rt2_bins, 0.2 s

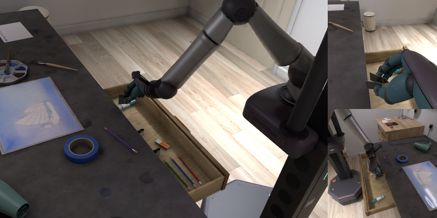R 470 452 807, 36 46 -81, 86 -49 10, 12, tips 15 33 124, 23 61 125, 6 60 125, -10 43 56, -22 42 51. Camera -483 997 1628, 62 -48 -62, -54 -84 11

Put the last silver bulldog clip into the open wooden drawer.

0 135 117 94 129 128 106 255 128 128 128 128 128 128 128 128 128 128 128 128 128 128 128
